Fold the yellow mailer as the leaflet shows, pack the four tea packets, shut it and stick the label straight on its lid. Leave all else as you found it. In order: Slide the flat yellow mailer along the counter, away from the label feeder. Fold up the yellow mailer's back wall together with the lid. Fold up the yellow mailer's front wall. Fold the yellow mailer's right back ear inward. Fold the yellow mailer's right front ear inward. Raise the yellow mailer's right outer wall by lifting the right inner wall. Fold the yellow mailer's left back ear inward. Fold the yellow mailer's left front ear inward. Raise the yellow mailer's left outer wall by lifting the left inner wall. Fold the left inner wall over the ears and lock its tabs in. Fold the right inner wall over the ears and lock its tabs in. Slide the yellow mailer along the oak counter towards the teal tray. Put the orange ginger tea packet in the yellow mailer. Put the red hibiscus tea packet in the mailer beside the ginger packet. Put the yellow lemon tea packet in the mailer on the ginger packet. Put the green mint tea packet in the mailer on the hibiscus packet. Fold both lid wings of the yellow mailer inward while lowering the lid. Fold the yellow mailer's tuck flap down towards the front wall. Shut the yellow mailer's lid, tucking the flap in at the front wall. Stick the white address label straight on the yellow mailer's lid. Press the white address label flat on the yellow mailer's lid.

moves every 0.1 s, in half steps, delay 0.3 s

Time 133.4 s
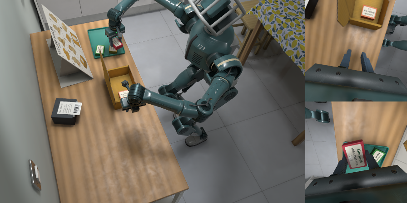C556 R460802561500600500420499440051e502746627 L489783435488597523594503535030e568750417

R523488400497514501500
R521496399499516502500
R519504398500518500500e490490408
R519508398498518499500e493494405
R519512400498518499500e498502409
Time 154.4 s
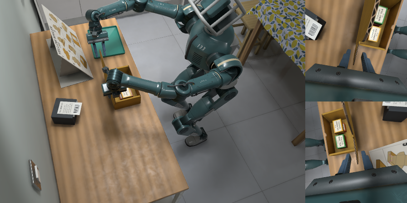C556 R444783519517587454406500466032e492746592 L467782454492597524594500534033e545747441

hold
hold
hold
hold
hold
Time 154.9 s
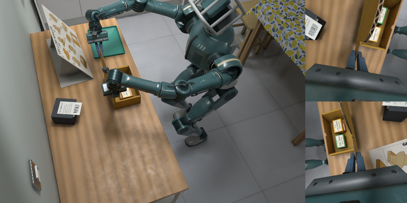C556 R444783519516587454406500466004e492746592 L467782454492597524594500534003e545747441

R502500501500506500500 L502500501500492500500
R504500501499514502500 L506500502500484500500
R508500501499524502500 L509502504500476500500
R510500502499534502500e509484548 L511502506500468500500
R515500501497540501500e513480550 L512502509500460500500e527494469
R515498499497542501500 L514502509500458500500
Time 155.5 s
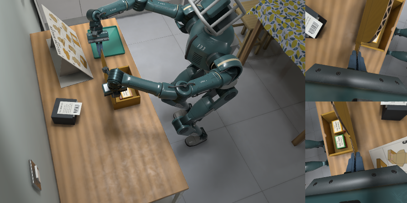C556 R445783519514587453404499471002e492745595 L468782454490597524592500539002e546747439

R514498497497544501500 L514502509502456501500
R515498493498544499500 L512504507502456501500
R518500487498544499500 L514504503500456500500
R518500481497544501500 L513504500500454500500
R519500479497544501500 L511504500500454500500
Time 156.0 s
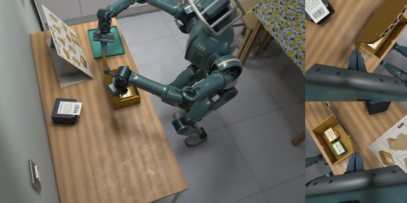C556 R448783520495587451400498507002e496741607 L471782456480596518572501570002e553746430

R519500477498542499500 L511504500501456498500
R517498477498542499500 L511504500501456498500
R518498475497542501500e511458470 L511506500500456500500
R520500475496542505500e515456467 L513506500500456504500
R523502474493542508500e515458465 L514508503499456508500
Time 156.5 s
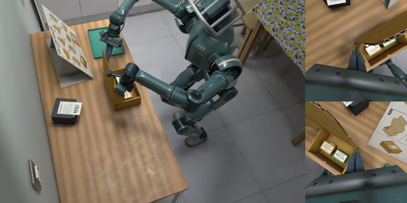C556 R453783517476586455410498544002e499733609 L474782457473596510540502592002e558745426

R524504477492542510500 L515510506498456512500
R524504475489542511500 L515512506500456513500
R525506473488542510500 L514514503501456515500
R523508474487540512500 L512514502501460515500
R523510479487528517500 L515518501497470518500
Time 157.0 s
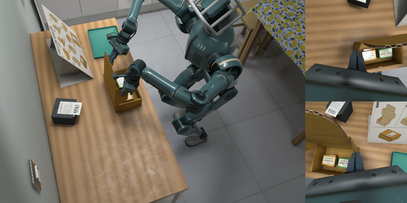C556 R458784511453582467439497579002e503722600 L477783457465593496495503600002e562742423

R523512483488514521500 L520522497495484524500
R526516486488504525500 L524526494493494525500
R526520488490500526500e503498469 L524528494490498526500e532510478
R522522491490498526500 L522530498490498526500
R521522495490498526500 L519530501489500524500
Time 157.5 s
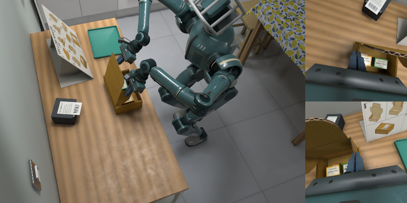C556 R465786506432569475467501594002e506716588 L482785458450585482465499594002e568742420

R518524498491498529500 L516532504489500524500
R517524500491498529500 L515532506491500524500
R513522499490498526500e492526459 L513530505492500522500
R511520498492498522500 L509528504492502521500
R508514497496498518500 L506522502492502514500
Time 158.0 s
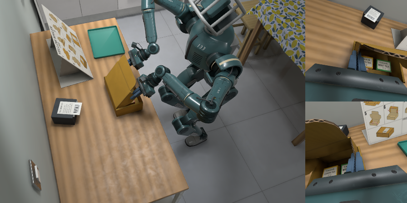C556 R471792506416545470467502595002e504719579 L488791458429565473464499593002e575747414

R506510496498498510500 L503514503495500507500
R504504495499498504500 L499510502
hold
hold
hold
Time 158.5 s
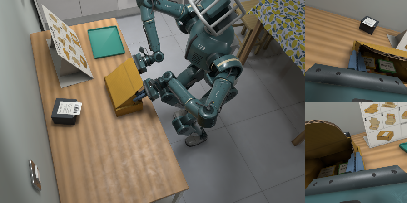C556 R473797507409526468467502594002e502726570 L491795459418548469464498593002e575754413

L497506501501502498518
hold
hold
hold
hold
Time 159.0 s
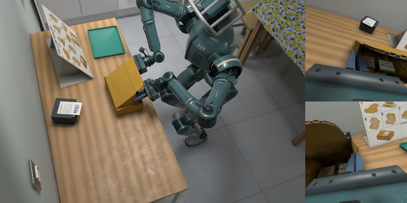C556 R474797507409526467466502594002e502726570 L491796459418548469464498593011e575754413

hold
L512494502
L531482509e509482499
R498500499499500502500 L545474511503502497500e528478489
L553474501509508488500
L548478486510520480500
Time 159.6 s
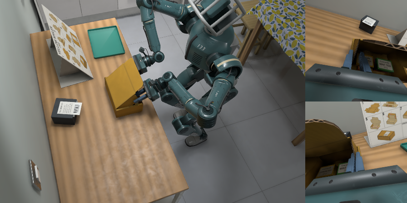C556 R474797506409526467466502594002e502726570 L491796459418548470464498593020e576754413

L536480473506532472500
L521472474496538471500
L506462483481542476500
L500458494470544478500
L500458494465544478500
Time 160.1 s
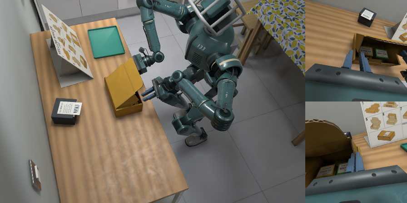C556 R473797506409526466466502594002e502726570 L504789457422561484478498597020e594750407

L501456492465544478500
L501458492465544478500e489464511
L501458492465544478500
L499458491465544478500
L489462500467542479540
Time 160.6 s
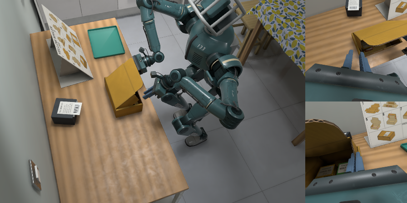C556 R473797506409526467466502594002e502726570 L505778454434575495520523595020e599744408

L473470515468542477540
L451480533469542473540
L432488549472540472532
L425494562476538474500
L427496569477534476500e397468585
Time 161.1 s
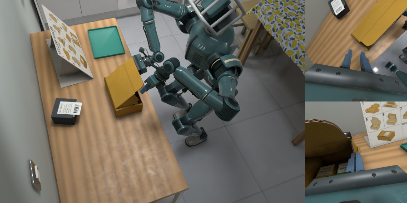C556 R473797506409526467466502594002e502726570 L503768453447585495557540572025e590734413

L439498575483526483500e415474583
L460504583492512493500e437484570
L486518572
L511534545499500502500
L525546520
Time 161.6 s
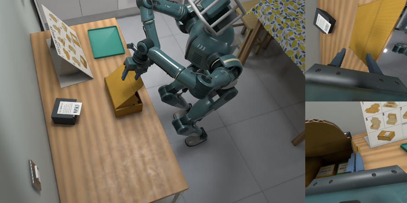C556 R473797506409526467466502594002e502726570 L484765472468594489588534534062e562724433

L524554509
L515560506
L504558501
L498544499
hold
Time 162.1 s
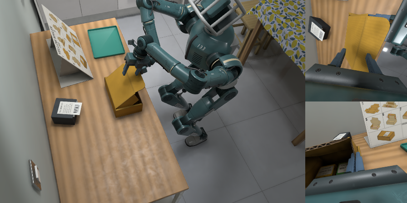C556 R473797506409525467466502594002e502727569 L486774483467594488588535533061e558725437

hold
L501506498
hold
R502498501500500500518
hold
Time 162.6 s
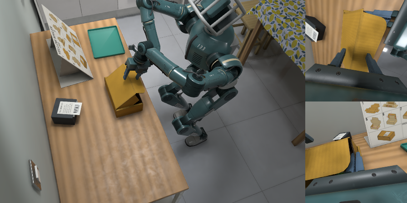C556 R473797506409525467466502594002e502726570 L486782484468594488588534533061e557729436

hold
R500502500 L499504497500500500500
hold
hold
hold
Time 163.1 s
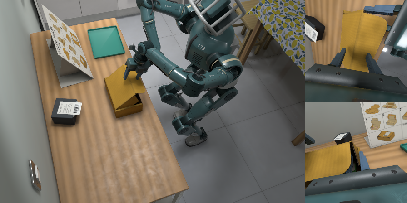C556 R474796506409525467466501594020e502726570 L486783484468594488588534533062e556729436

hold
R509498504
R528494511
R543488523500498496500
R547488533501492492500e508472531
R528490538503484482480e507464571
R496496539506474468500e508462631
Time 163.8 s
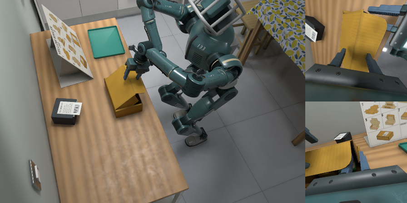C556 R478796508409526466466502594020e503726570 L486783484468594489588534533062e556729436

R467502530507468458500e511478662
R445504509511468455500e511502645
R438502494509472459500e510512598
R447500488507476464500e509504548
R457502490508478469500e515482506
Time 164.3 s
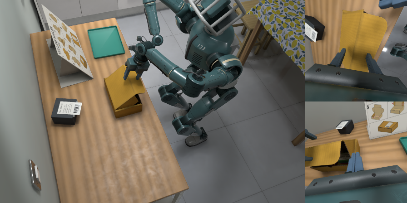C556 R478794517428550451449509585000e505718596 L486783483468594488588534533062e556729436

R462504492507480471500e520464475
R471500491505486476500e517466466 L498504499
R472496489504490484500 L498506499
R474500490503490486500e484520498 L500506500
R478504490501490485500e471544515 L500506500
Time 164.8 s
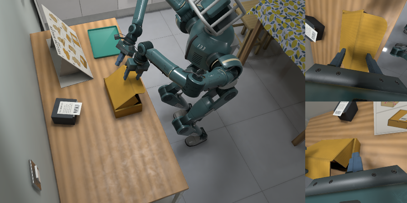C556 R465795515458571444437522575000e508716606 L486783483468594488588534533062e556729436

R480504490504488484500e464558521 L498506499
R470510478506486479500e452582503 L500508500
R454522457506482472500e442600465 L500512500
R453530444505478470500 L500512500
R460528442504480472500
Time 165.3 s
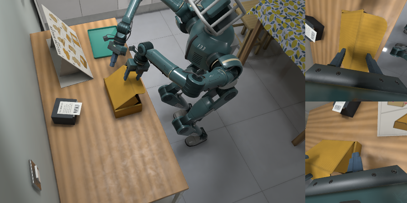C556 R459794512472577442434529570000e504722606 L486784484468594488588534533062e556729436

R465526446505484476500 L501502498
R475524448503488482500
R486526446501490485500
R493526446502492490500
R507528441502496494500
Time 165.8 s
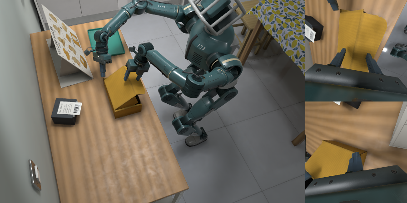C556 R447802496506583444432545559000e492746587 L487785484468594488588534533062e556730435

R524530436501500498500
R533522453500500500500
R531512480
R520504497
hold
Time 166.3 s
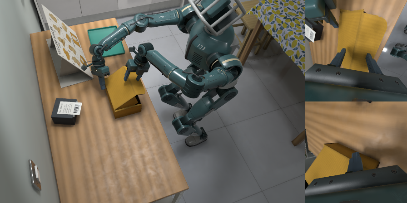C556 R451809480516583446433549555000e495757563 L487785484468594488588534533062e556730435

hold
R504502500
hold
hold
L491512496
L485526494
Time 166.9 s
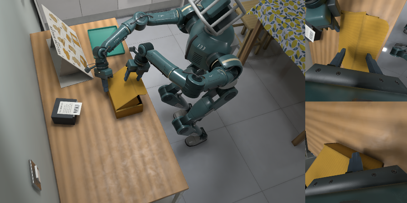C556 R454810479515583446433549556000e495756565 L487785484469594488588533533062e556730435

L481540493
L481544493
L487546495501500496500
L496546499505500487512
L506544502509500476500
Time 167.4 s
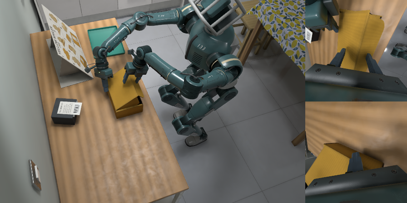C556 R454810479515583446433549556000e495756565 L485791483469594488589533533062e555732435

L513538505513500466519
L517540506514500463500
L521548508516500457500
L517558506512502462500
L510570502509502471500
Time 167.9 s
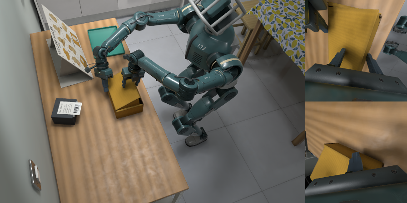C556 R454810479515583446433549556000e495756565 L485798483487599496593514535064e551738437

L510574502507502477500
R494506498501500498500 L494504498501500498500
hold
hold
hold
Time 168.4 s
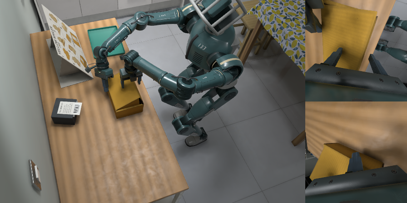C556 R454810479514583445432548556000e495756565 L486797484498600500593502536082e548740439

hold
R500500500
hold
L498498499499500504496
L494484498494502515500
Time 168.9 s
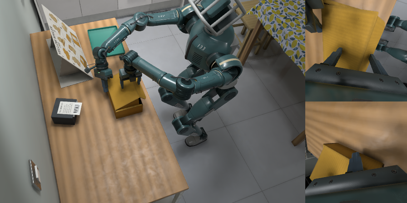C556 R453810479515583446433548556000e495756565 L486797484499600501593501536082e548740439

L489472494489502524490
L489472494489500528500
L491480496489500528494
L493488497489500528500
L493498497491500524495
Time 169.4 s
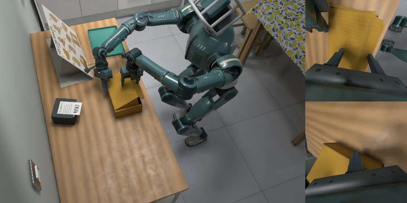C556 R453810479514583446433548556000e495756565 L485794483487599496593514534072e550737438

L491508496
L491516496
L491520496499498502500
L493516497
hold
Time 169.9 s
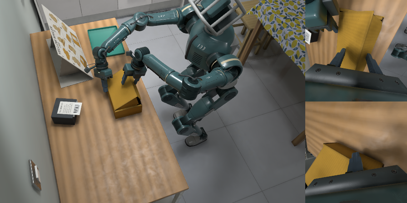C556 R453810479514583446433548556000e495756565 L483792482470595489589532533063e554734435

hold
L496504499
hold
L496504499500500500500
L496506499501502498500
L498512499502504494500
L501520498504502491500
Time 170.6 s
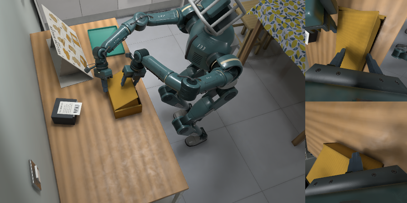C556 R453810479514583446433548556000e495756565 L483795482470595489589532533063e553735435

L503524499504500489500
L502522501504500489500
L504518501504500491500
L502512501502500494500
hold
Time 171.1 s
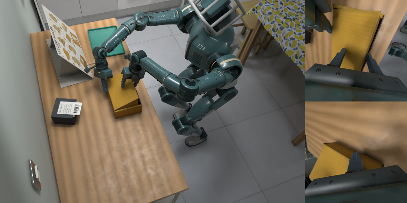C556 R453810479514583446433548556000e495756565 L483798482476597492591526532063e552738436

hold
L506512496504500489511
L511516493508500479519
L514520492509500471500
L515518495510500467500
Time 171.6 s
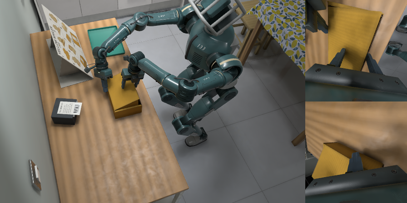C556 R453810479514583446433548556000e495756565 L484800482481598494592520533063e551739436

L511518498510500474500
L506518500506500483500
L504518500502500488500
L502516501501500492500
L502512501502500494500
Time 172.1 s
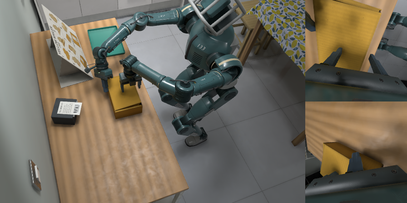C556 R454811479515583446433549556000e495756565 L487804481503600502594497533082e548744438

hold
hold
L503486497499500504497e508482495
R496500499 L504464491496500509460
R486492491500502500500 L499448470496502518460
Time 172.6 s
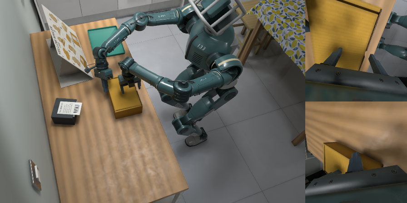C556 R454810479515583446433548556000e495756565 L487806481508600503594492533082e546746439

R478482485500504500500 L493450444497506520460
R482468496 L490452419496508522500
R489456511 L486456407496508522500
R492450521500502500500 L485456404497508525500
R497450525503504499500 L478460404496508526500
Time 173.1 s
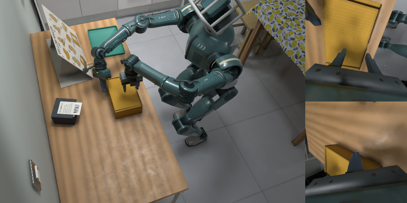C556 R451809477514583445434549557000e497757559 L486796475496600500595504531054e553740433

R510452540509514493500 L452474422495512537500
R524454560514528486500 L422492447493516547500
R533454577520536482500 L397508474491518552500e498524493
R538454581523538479500 L387518494492518555500
R534462568520532482500 L383522505491518557500
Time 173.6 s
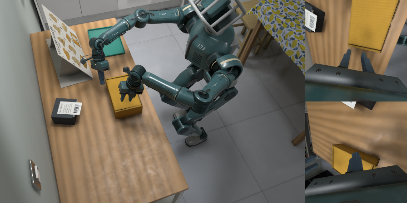C556 R450796483513584447438548562000e495749566 L480786450470595498593530522032e566740422

R525474548514524486500 L386522506492518555500
R514486525507512492500 L407516508494516545500
R505496508503504497500 L433512507496512533500
L466506506497506518500
hold
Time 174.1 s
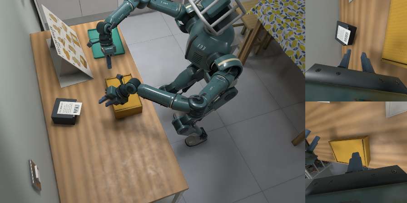C556 R458785501512590458468543584000e496733585 L450790446427569500569572504032e562750422

L499502502501500503500
hold
hold
hold
hold
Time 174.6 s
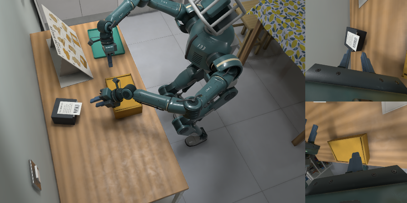C556 R459784503512591459470542586000e496732586 L441791447418557503557582499032e559754423

hold
R499500497
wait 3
L487512501499500504500
L471526502499500508500
L456542503501500513500
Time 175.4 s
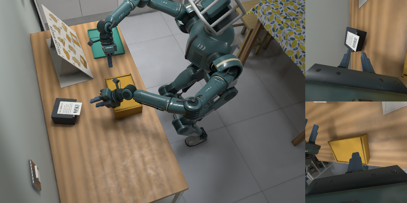C556 R459784502512591459470542586000e496732586 L441791447418556503556583499032e559754423

L448550502502500518500
L448546502500500517500
L452534501500500513500
L457520501
L460510500500500504500
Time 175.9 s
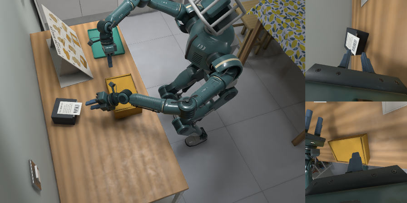C556 R459784502512591459470542586000e496732586 L434798447414550503550586499032e553762428

L461502500
L468502501500500500468
L481498499
L494496500
L500494500
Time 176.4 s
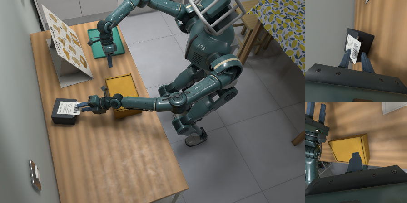C556 R459784502512591459470542586000e496732586 L421806448410543503543590500032e545767439

L500494500
L501496498
L503498499
hold
hold
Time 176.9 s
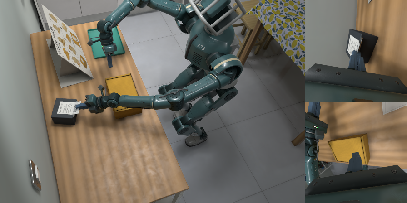C556 R459784502512591459470542586000e496732586 L418804448410543503543590500000e542767442

hold
L500484500
L498468499
L498458499
L501452498499500497500
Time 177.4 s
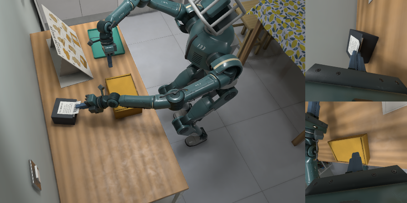C556 R459785502512591459470542586000e496732586 L419804448410543503543590500000e542767442

L513440501498498493500
L526430504499498491500
L547444518500494494500
L565466533501490496500
L577488544501488498500
